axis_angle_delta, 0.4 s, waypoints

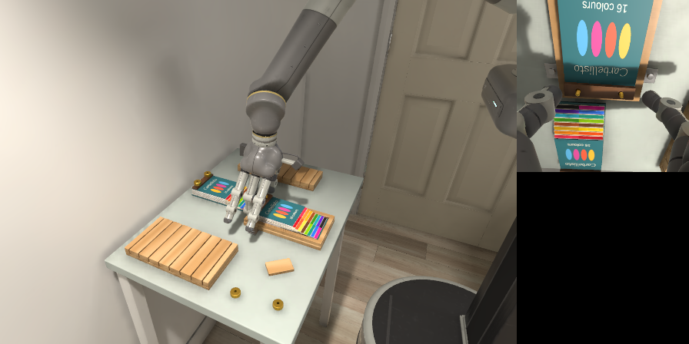R 637 192 59, 5 -1 -100, 9 100 -1, 99, tips 0 -63 176, 30 123 159, 0 60 178, -30 123 159. Base. Camera 369 869 599, 32 -79 -53, -93 -37 -1

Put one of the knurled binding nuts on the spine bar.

position: -0.1 -0.1 0.3; rotation: 0.32 0.94 -0.10 0.9; gripper: 10.2; thumb: 0.0 -0.1 0.0; index: 0.0 0.2 -0.2; middle: 0.0 0.1 0.0; ring: 0.0 0.3 -0.3
base: 0.0 0.0 0.0
